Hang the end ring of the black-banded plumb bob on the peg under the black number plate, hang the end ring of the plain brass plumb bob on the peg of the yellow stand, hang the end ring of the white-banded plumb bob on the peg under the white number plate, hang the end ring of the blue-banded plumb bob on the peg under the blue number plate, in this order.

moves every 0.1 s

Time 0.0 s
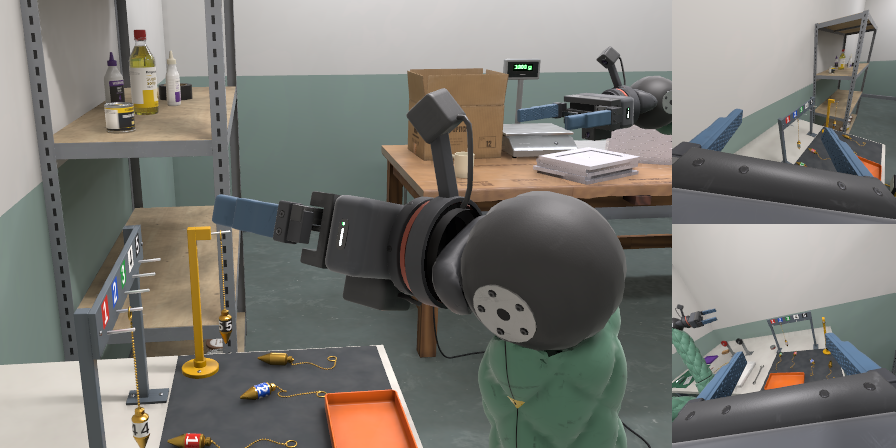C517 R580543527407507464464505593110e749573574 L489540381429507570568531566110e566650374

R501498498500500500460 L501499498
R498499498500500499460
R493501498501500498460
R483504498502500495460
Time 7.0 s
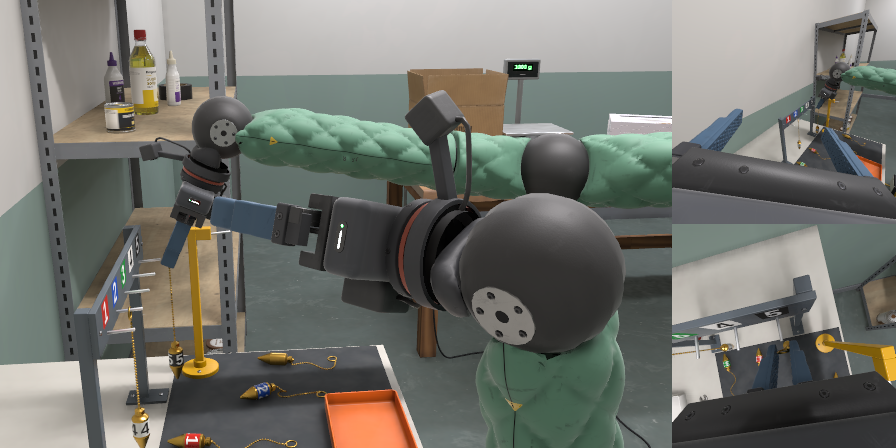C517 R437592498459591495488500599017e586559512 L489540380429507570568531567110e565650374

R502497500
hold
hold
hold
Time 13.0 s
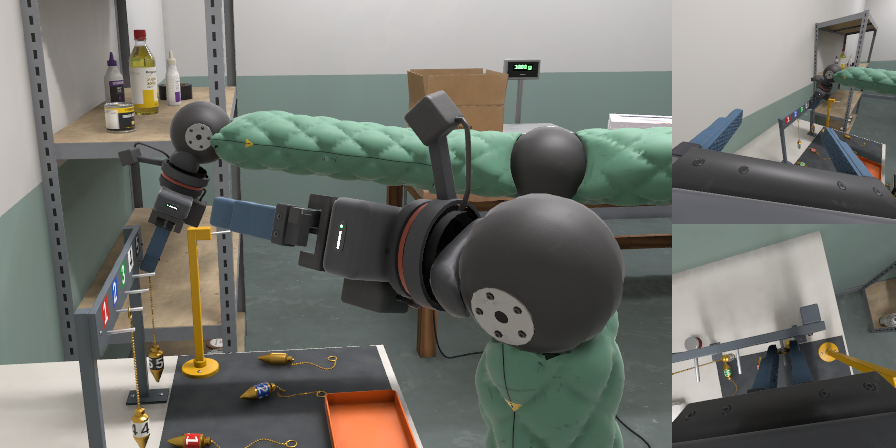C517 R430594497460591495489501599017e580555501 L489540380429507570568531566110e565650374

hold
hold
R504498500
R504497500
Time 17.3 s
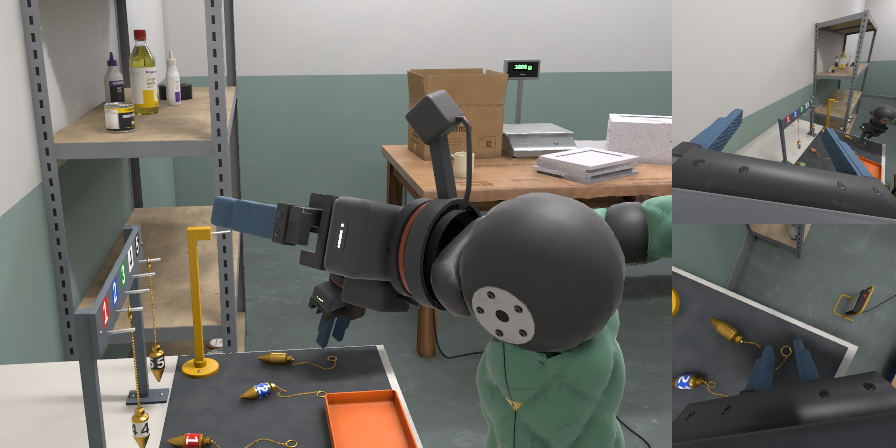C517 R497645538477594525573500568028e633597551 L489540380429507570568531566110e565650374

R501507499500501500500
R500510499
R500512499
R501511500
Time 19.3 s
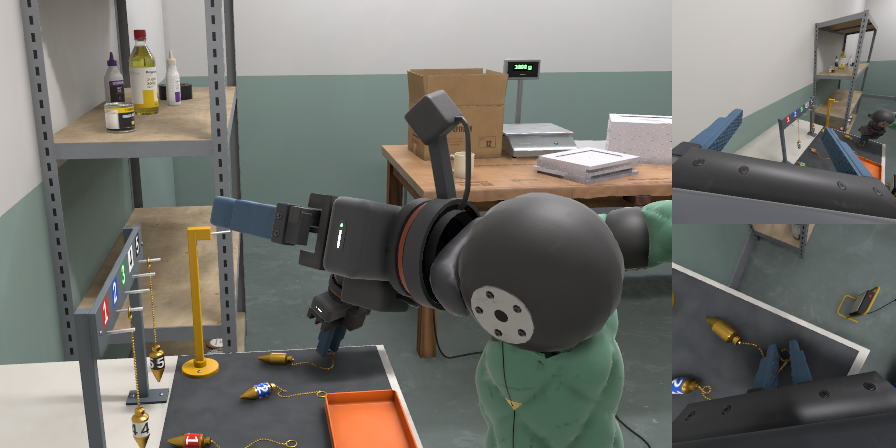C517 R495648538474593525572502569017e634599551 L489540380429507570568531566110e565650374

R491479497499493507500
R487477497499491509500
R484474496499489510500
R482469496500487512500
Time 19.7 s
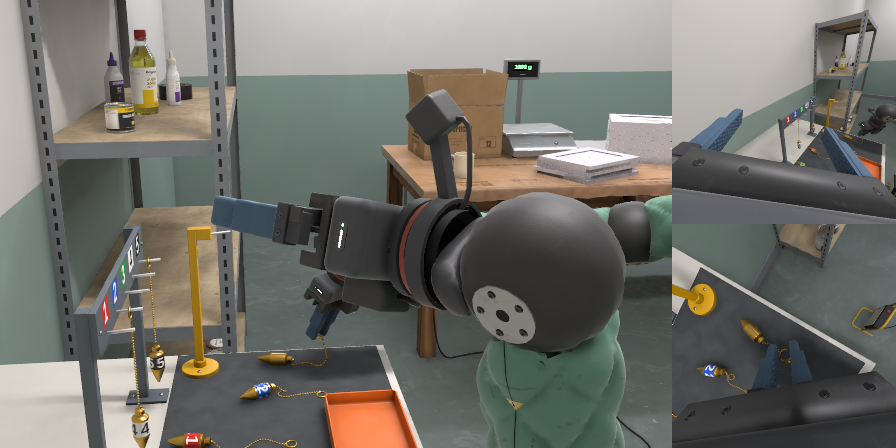C517 R490639536460590519562511578017e635597553 L489540380429507570568531566110e565650374

R480466495501486514500
R478465495502485515500
R478466496502486515500
R476466496503486516500
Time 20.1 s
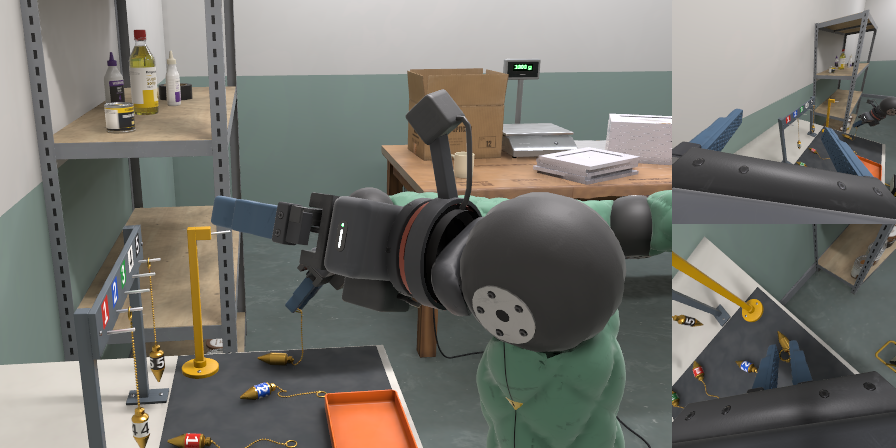C517 R481626535442581512543519588017e637595555 L489540380429507570568531566110e565650374

R475468496504487517500
R476468497504488517500
R479468498505488517500
R482467498506488518500
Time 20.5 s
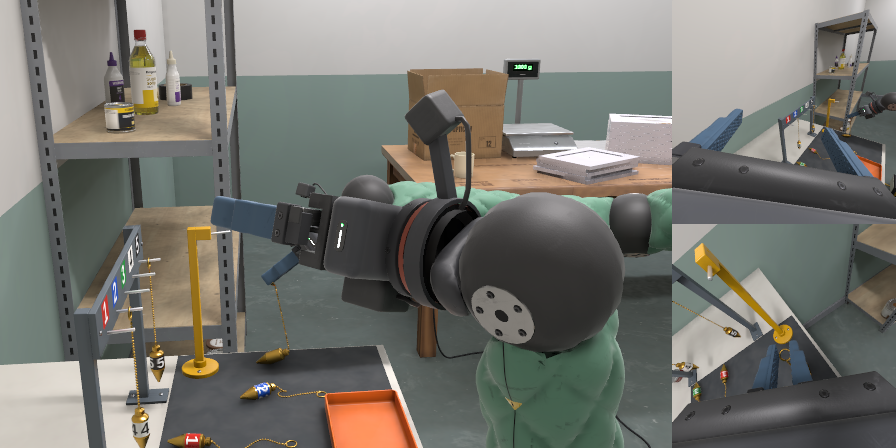C517 R469611533421561501518521596017e636594555 L489540380429507570568531566110e565650374

R486468498507489518500
R490468497507491518500
R492469496506492517500
R494471495506493516500
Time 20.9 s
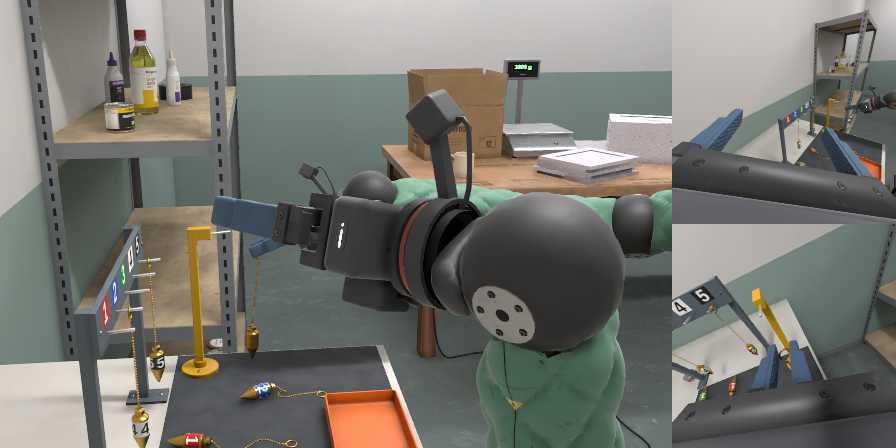C517 R464600533409542495501514599017e638595556 L489540380429507570568531566110e565650374

R498475495506494515500
R500479495506495513500e500499500
R499482496505497510500e497497499
R498486495503498508500e494498497
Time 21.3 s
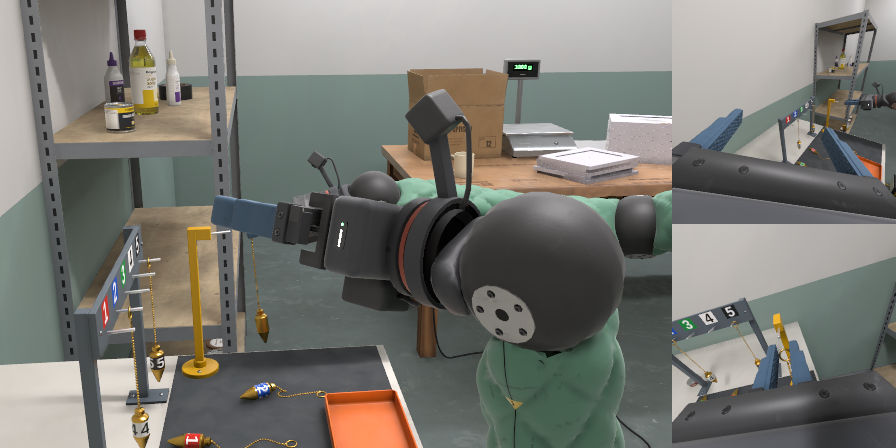C517 R463590531403524490491504599017e640595556 L489540380429507570568531566110e566650374

R497491495502498506500e493500496
R498494496
R499496498501500501500
hold
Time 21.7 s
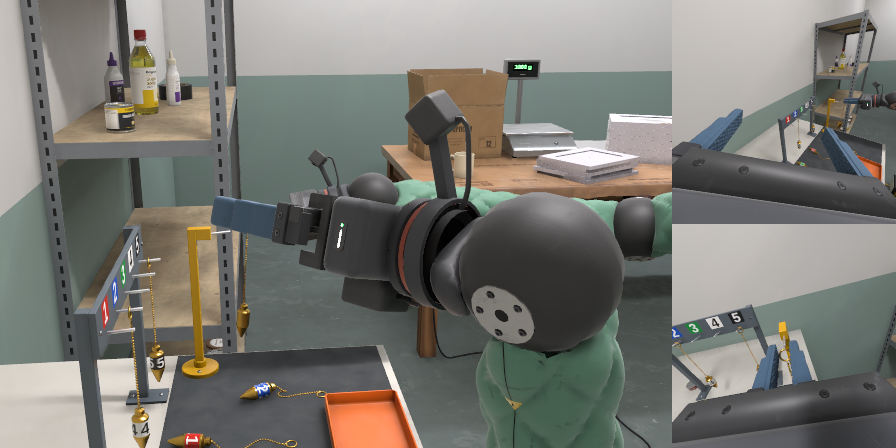C517 R461587530402517489489500599017e639596555 L489540380429507570568531566110e565650374

hold
hold
hold
hold
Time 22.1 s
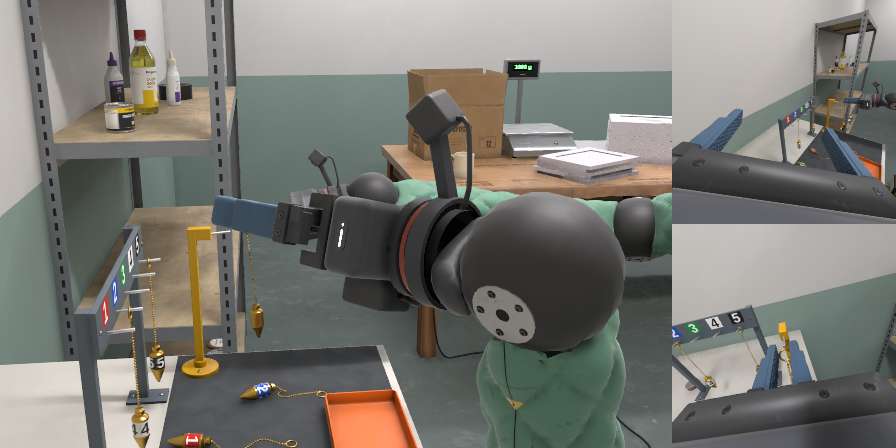C517 R461587530402517489489500599017e639596555 L489540380429507570568531566110e565650374

hold
hold
hold
hold
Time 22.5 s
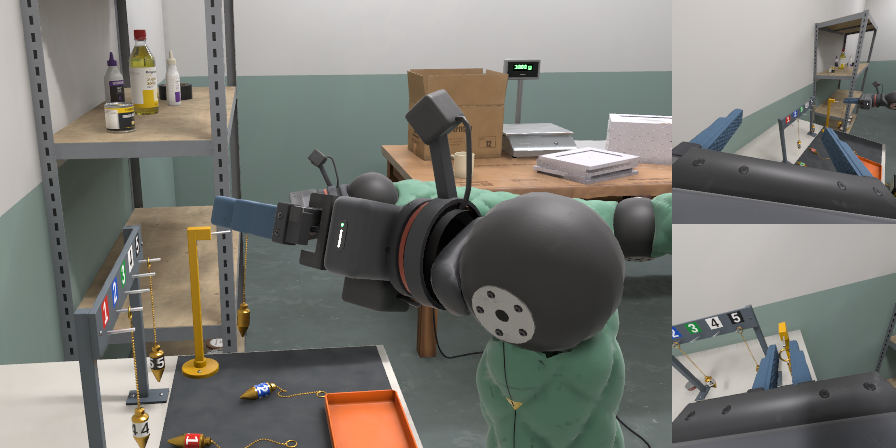C517 R461587530402517489489500599017e639596555 L489540380429507570568531566110e565650374

hold
hold
hold
hold
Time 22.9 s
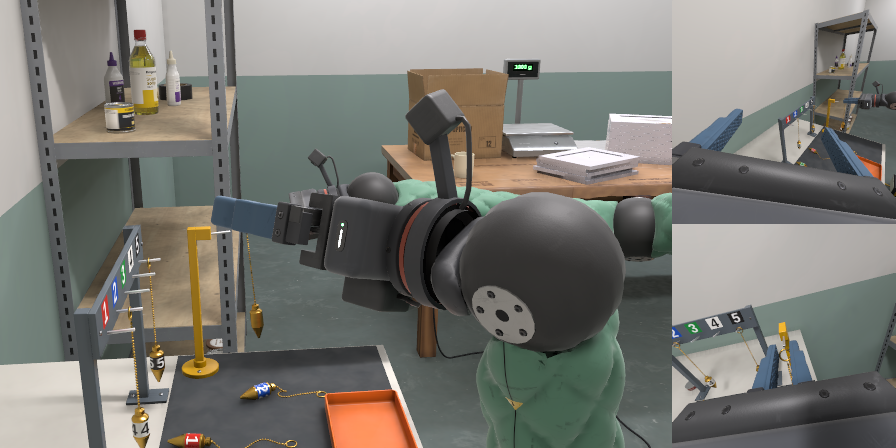C517 R461587530402517489489500599017e639596555 L489540380429507570568531566110e565650374

hold
hold
hold
hold
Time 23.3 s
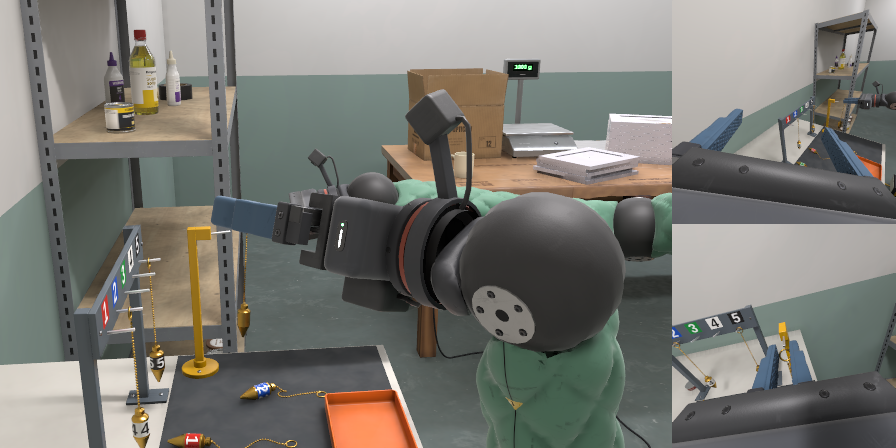C517 R461587530402517489489500599017e639596555 L489540380429507570568531566110e565650374

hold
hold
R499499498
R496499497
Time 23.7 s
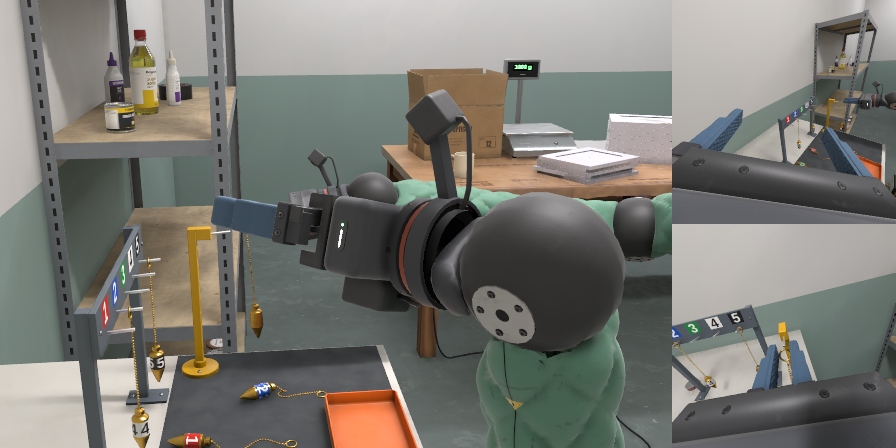C517 R461587530402517489489500599017e638596555 L489540380429507570568531566110e565650374

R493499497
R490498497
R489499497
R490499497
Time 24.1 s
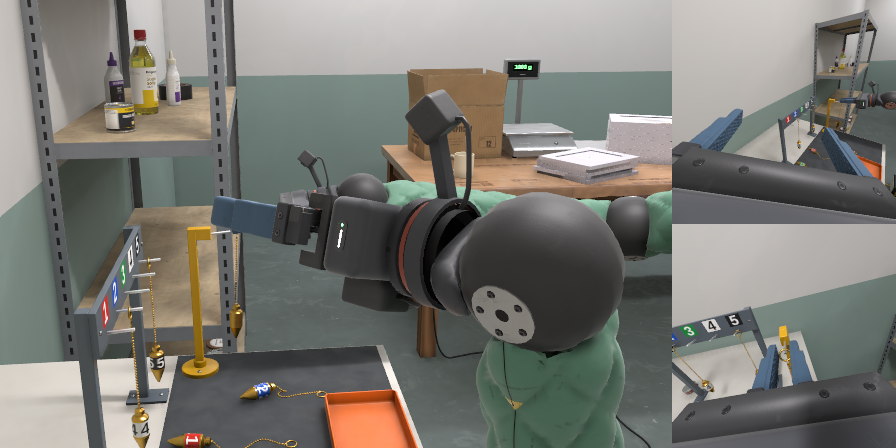C517 R456587529402517489489500599017e634595553 L489540380429507570568531566110e565650374

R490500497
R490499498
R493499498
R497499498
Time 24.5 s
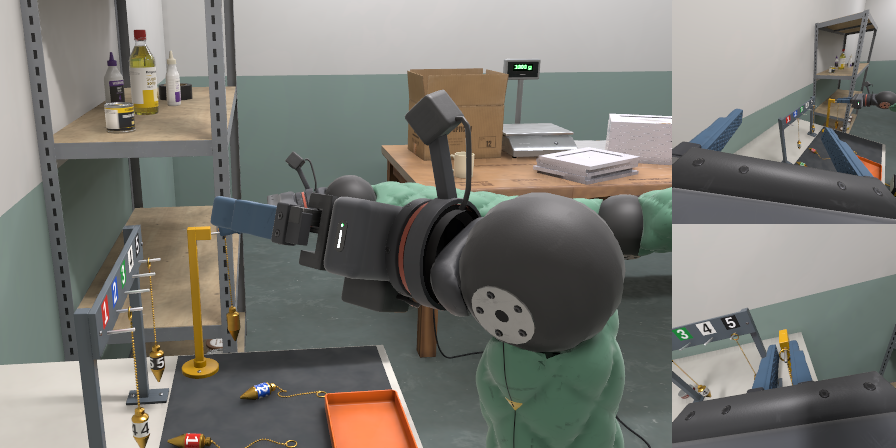C517 R451588528402517489489500599017e630594551 L489540380429507570568531566110e565650374

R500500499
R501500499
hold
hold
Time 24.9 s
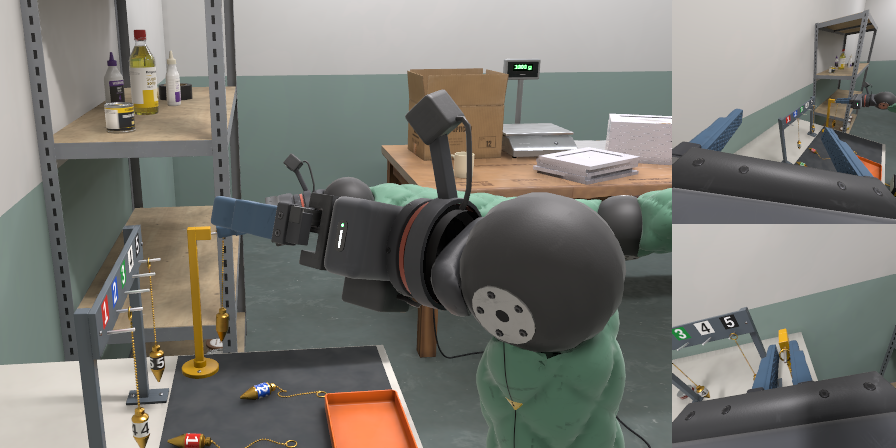C517 R451589528402517489489500599017e630594550 L489540380429507570568531566110e565650374

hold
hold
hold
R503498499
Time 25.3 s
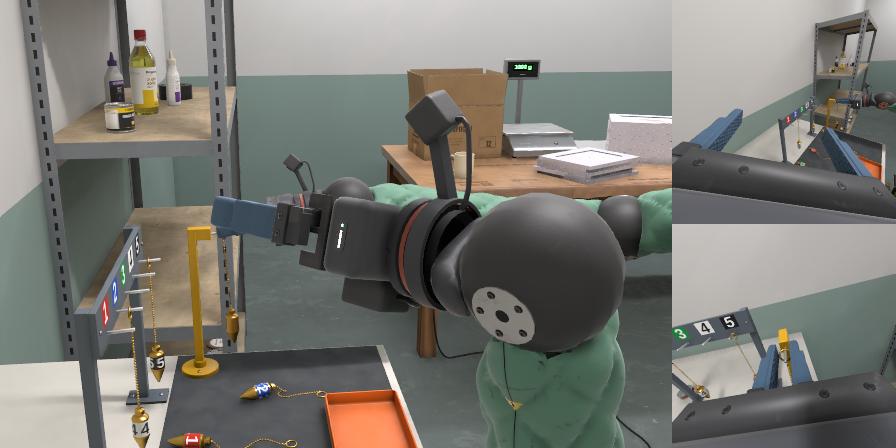C517 R451589528402517489489500599017e630594550 L489540380429507570568531566110e565650374

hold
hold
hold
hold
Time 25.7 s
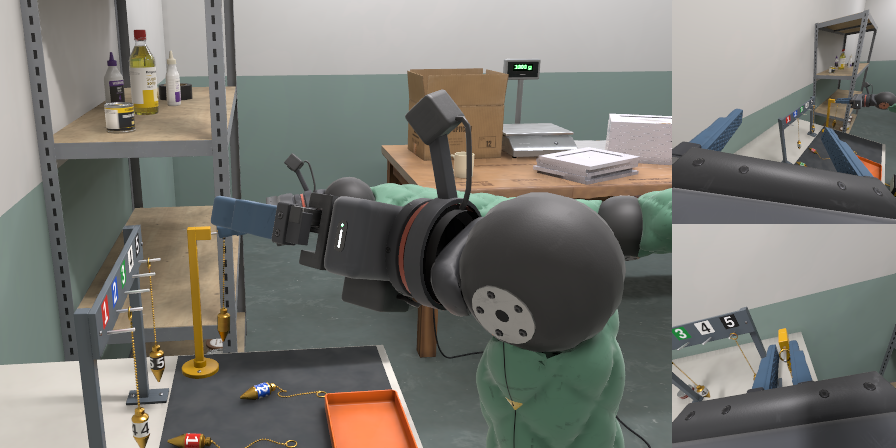C517 R451589528402517489489500599017e630594551 L489540380429507570568531566110e565650374

hold
hold
hold
hold
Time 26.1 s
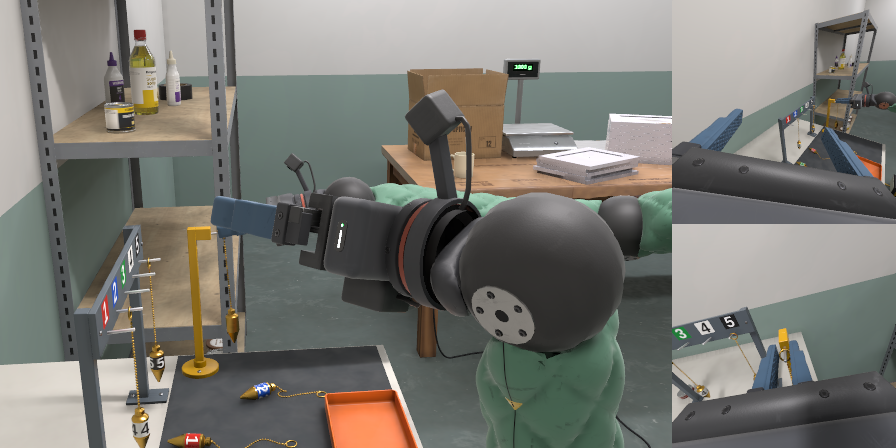C517 R451589528402517489489500599017e630594550 L489540380429507570568531566110e565650374

hold
hold
hold
hold
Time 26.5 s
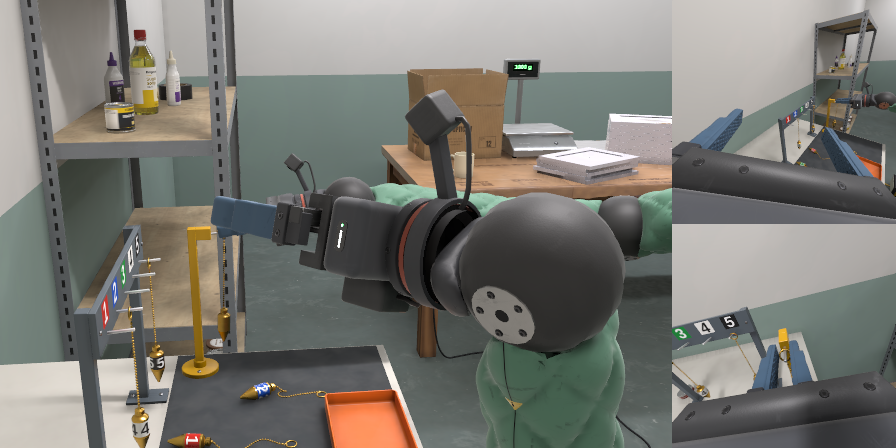C517 R451589528402517489489500599017e630594551 L489540380429507570568531566110e565650374

hold
hold
hold
hold
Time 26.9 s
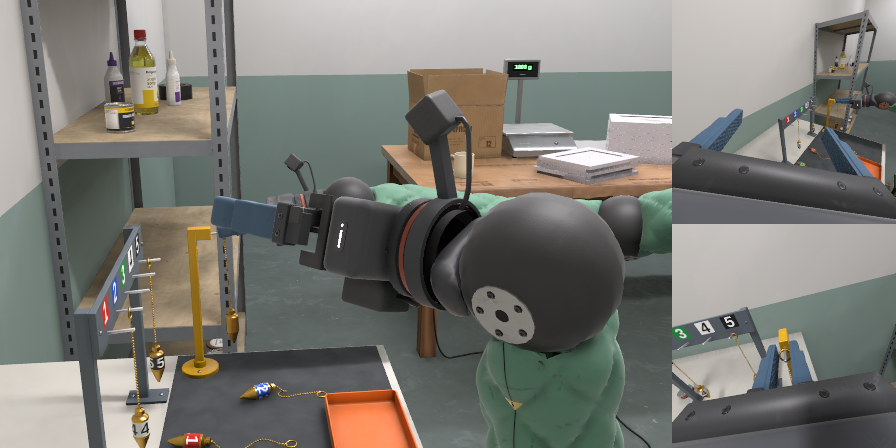C517 R451589528402517489489500599017e630594551 L489540380429507570568531566110e565650374

hold
hold
hold
hold
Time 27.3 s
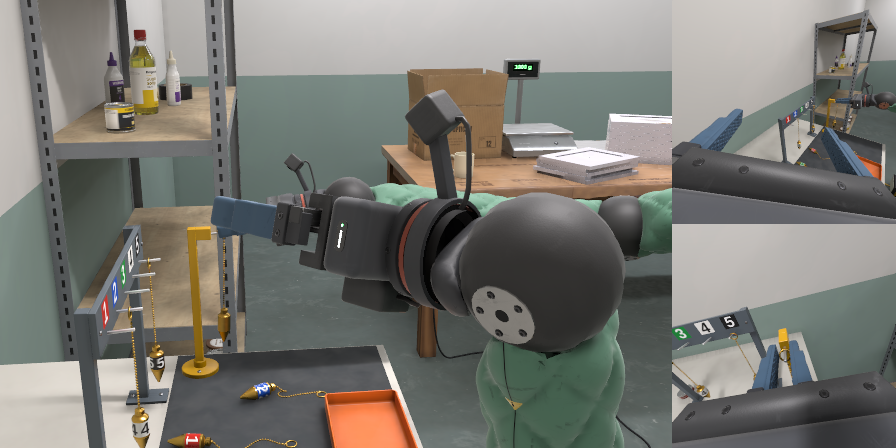C517 R451589528402517489489500599017e630594551 L489540380429507570568531566110e565650374

hold
hold
hold
R502498499500500500516
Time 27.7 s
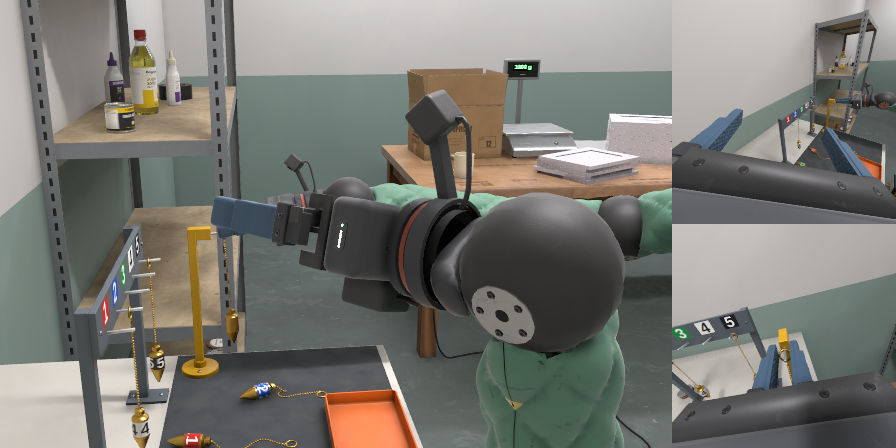C517 R451589528402517489489500599017e630594551 L489540380429507570568531566110e565650374

hold
hold
hold
R504499499
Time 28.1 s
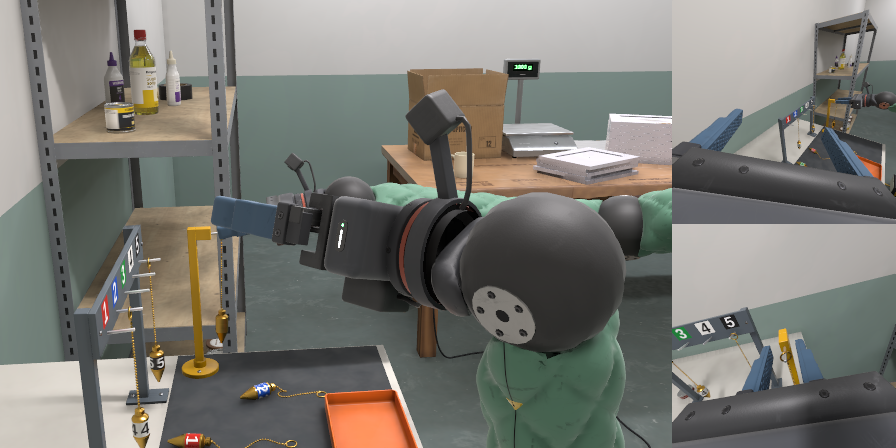C517 R451589528402517489489500599033e630594551 L489540380429507570568531566110e565650374

R509498499
R514497498
R519496495500499498500e508498507
R518496488500499495500e505494506
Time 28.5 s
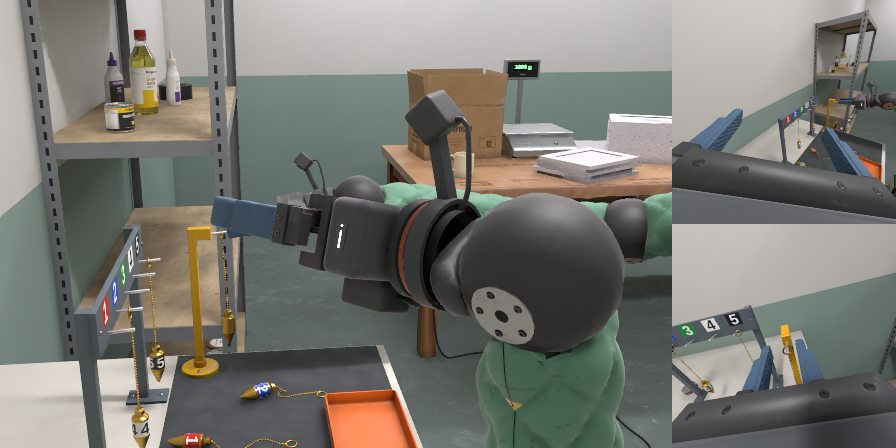C517 R456588528402519489489500599033e634596553 L489540380429507570568531566110e565650374

R510495479501500492500e494491500
R500497466502500489500e481487493
R495497457502500485500e471482488
R493496452502500483500e465477484
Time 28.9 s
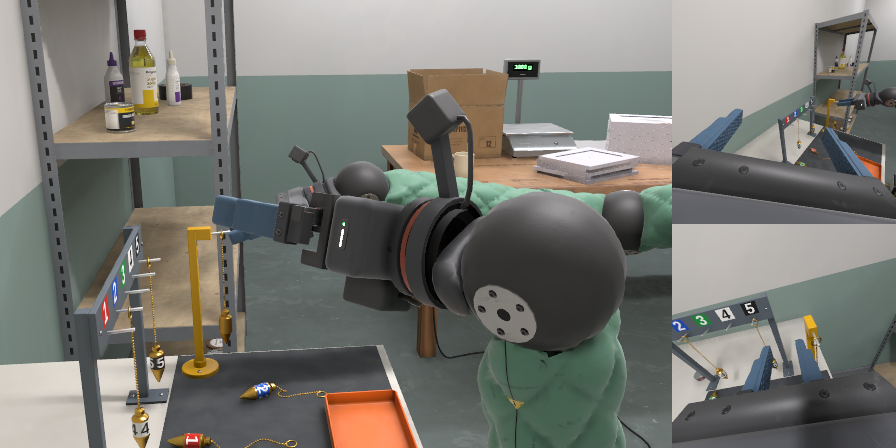C517 R458587517406531489488500599033e629591552 L489540380429507570568531566110e566650374

R492496450502500482500e461475480
R491495449502500482500e457473475
R489496449502500481500
R488496450502500481500
